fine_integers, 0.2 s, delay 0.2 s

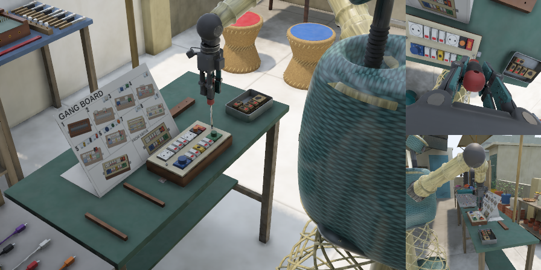R 589 -181 1015, 0 0 -100, -17 -99 0, 30. Base. Camera -111 1146 1905, 39 -71 -59, -88 -47 -2
58910,-18106,101452,31282,-2666,-23,3038,0,0,0

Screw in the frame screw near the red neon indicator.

58912,-18475,101123,27337,-15538,-13,0,5,1,3
